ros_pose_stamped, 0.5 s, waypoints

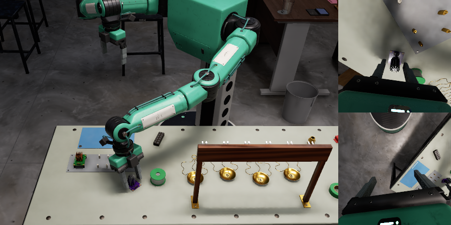R 576 -52 1065, 0 0 -100, 0 100 0, 110. L 830 329 825, 1 28 -96, -100 2 -1, 50. Camera 1355 966 1784, -58 -52 -62, -69 73 3
right_pose: {position: {x: 0.5759, y: -0.0520, z: 1.0652}, orientation: {x: 0.000, y: -1.000, z: 0.001, w: 0.001}}
right_gripper: {position: 0.1100}
left_pose: {position: {x: 0.8302, y: 0.3294, z: 0.8248}, orientation: {x: -0.694, y: 0.706, z: 0.097, w: 0.102}}
left_gripper: {position: 0.0499}

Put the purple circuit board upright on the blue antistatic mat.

right_pose: {position: {x: 0.5753, y: -0.0523, z: 1.0657}, orientation: {x: 0.000, y: -1.000, z: 0.000, w: 0.000}}
left_pose: {position: {x: 0.8309, y: 0.3297, z: 0.8126}, orientation: {x: -0.693, y: 0.707, z: 0.096, w: 0.103}}
